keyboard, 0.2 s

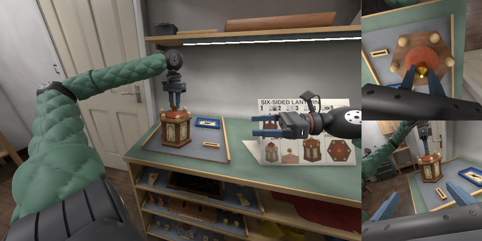R 268 201 382, -86 26 43, 45 0 89, 110. L -32 200 596, 0 100 0, -80 0 60, 29. Base. Camera 418, 0 43 90, 100 0 0

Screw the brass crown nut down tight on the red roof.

L> e3 x28
